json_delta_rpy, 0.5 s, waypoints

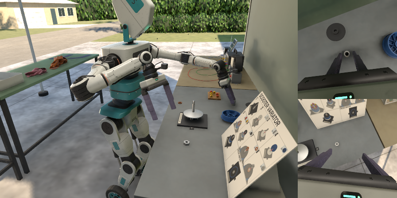R 449 -353 190, 41 -11 -91, -27 -96 0, 126. L 695 263 35, 44 -1 -90, -1 -100 0, 44. Base. Camera 781 -1136 625, -43 81 -40, 89 45 -3

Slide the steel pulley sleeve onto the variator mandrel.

{"left": {"position": {"x": 1.3, "y": 0.6, "z": -5.5}, "rotation": {"roll": 0.0, "pitch": -0.1, "yaw": 0.0}, "grip": 0.03}}
